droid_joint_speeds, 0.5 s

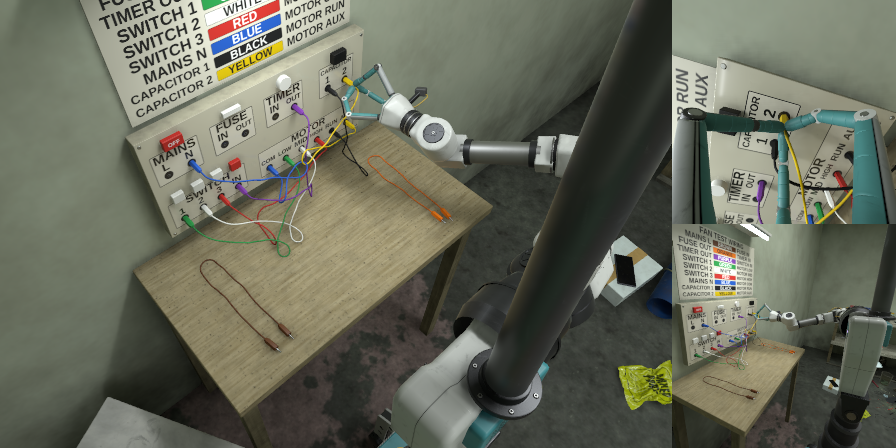R joints 56 81 -71 107 -39 -31 -45, 730 -420 254, 100 0 -4, -4 23 -97, 2, tips 0 -6 168, 7 4 168, -8 4 168. Torso joints 287. Base. Camera -17 295 1036, 44 -41 -80, -66 -75 1

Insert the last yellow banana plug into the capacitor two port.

[0.03, -0.07, 0.01, -0.08, 0.04, 0.04, -0.05, 1.00, 0.000, 0.005, -0.005, -0.008, -0.006, -0.006, 0.009, -0.006, -0.005, 0.000, 0.000, 0.000, 0.000]
